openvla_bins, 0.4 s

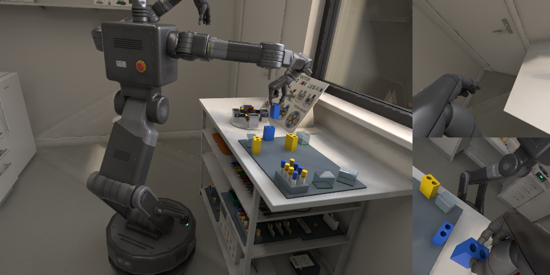R 335 -163 1292, -5 91 41, -98 4 -19, 13, tips 15 27 124, 16 66 125, 7 44 64, -10 41 57, -21 41 52. L -11 -655 1528, -4 91 41, -41 36 -84, 96, tips 15 12 123, 21 -106 124, 4 -106 125, -13 -107 122, -28 -104 102. Base. Camera 1367, 4 -91 -41

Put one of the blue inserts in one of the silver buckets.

124 95 215 129 141 134 0 128 128 128 128 128 128 128 128 128 128 128 128 128 128 128 128 128 129 128 128 128 255 128 128 128 128 128 128 128 128 128 128 128 128 128 128 128 128 128 128
